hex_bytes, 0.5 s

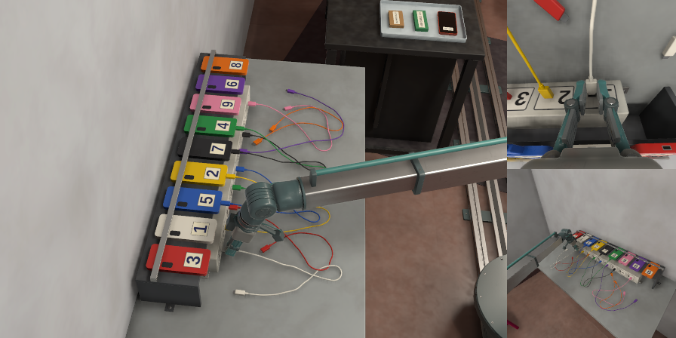R -58 1384 942, -34 94 4, -12 0 -99, 15. Base. Camera 1434, 0 75 66, 100 0 0

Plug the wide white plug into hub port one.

702800855800800800FFD800800800
